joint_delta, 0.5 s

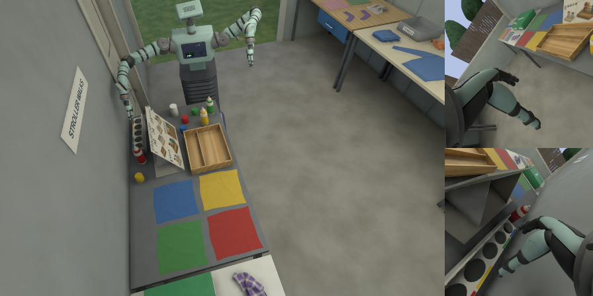R joints 63 76 -54 69 104 -61 14, 605 -473 210, 0 -5 -100, 99 14 -1, 81, tips 13 -10 103, 18 89 104, 3 90 105. L joints 30 125 -10 116 127 -66 48, 414 378 398, 0 0 -100, -100 0 0, 81, tips 13 10 103, 18 -89 104, 3 -90 105. Torso joints 272. Base. Camera 1950 92 1356, -64 2 -77, 11 99 -7

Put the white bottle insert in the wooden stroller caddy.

R461412502396463575422500t500500500i500500500m500500500 B500500500
